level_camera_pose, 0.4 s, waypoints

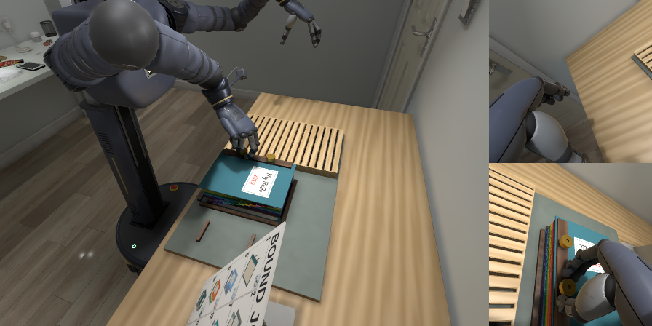R -11 483 614, -1 100 0, 72 1 -69, 26, tips 15 26 124, 23 67 125, 6 67 126, -10 42 58, -22 41 52. L 190 329 1038, 0 100 0, -96 0 29, 96, tips 15 12 123, 21 -106 124, 4 -106 125, -12 -107 122, -28 -104 102. Base. Camera 578, -1 65 76, 100 2 0
R497621404499600500572501431026t500500500i500500500m500500500r500500500l500500500 L547582509500600500404500529096t500500500i500500500m500500500r500500500l500500500 B500500500

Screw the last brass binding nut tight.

R497621404500600500599500510026i500501500r500498508l500499506
